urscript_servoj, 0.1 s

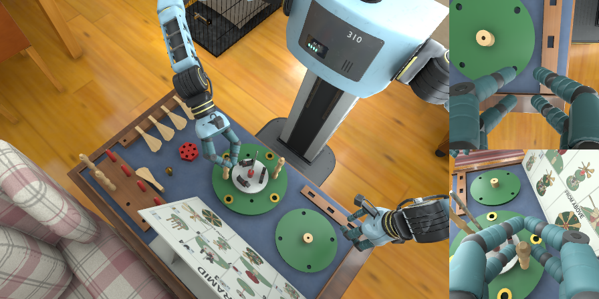R joints 83 54 -95 113 -72 30 -122, 479 -23 171, 21 79 -57, 96 -26 0, 0, tips 19 -6 130, 19 7 130, -19 14 131, -19 -16 131. L joints 96 91 -104 123 -84 74 -150, 378 324 114, 5 -24 -97, -100 0 -5, 17, tips 19 17 131, 19 -17 131, -19 -16 131, -19 16 131. Torso joints 682. Base. Camera 727 169 884, -34 -28 -90, -68 73 3
servoj([1.4476, 0.9443, -1.6560, 1.9658, -1.2607, 0.5286, -2.1228]) # right
rq_move(255) # right
set_thumb([0.019, -0.006, 0.130]) # right
set_index([0.019, 0.007, 0.130]) # right
set_middle([-0.019, 0.014, 0.131]) # right
set_ring([-0.019, -0.016, 0.131]) # right
servoj([1.6808, 1.5872, -1.8202, 2.1399, -1.4670, 1.2865, -2.6237]) # left
rq_move(215) # left
set_thumb([0.019, 0.017, 0.131]) # left
set_index([0.019, -0.017, 0.131]) # left
set_middle([-0.019, -0.016, 0.131]) # left
set_ring([-0.019, 0.016, 0.131]) # left
set_torso([0.682])
set_base([0.000, 0.000, 0.0000])

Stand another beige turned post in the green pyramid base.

servoj([1.4286, 0.9394, -1.6601, 1.9561, -1.2647, 0.5171, -2.1382]) # right
set_thumb([0.019, -0.005, 0.130]) # right
set_index([0.019, 0.004, 0.129]) # right
set_middle([-0.019, 0.009, 0.130]) # right
set_ring([-0.019, -0.011, 0.130]) # right
rq_move(216) # left
set_middle([-0.019, -0.016, 0.130]) # left
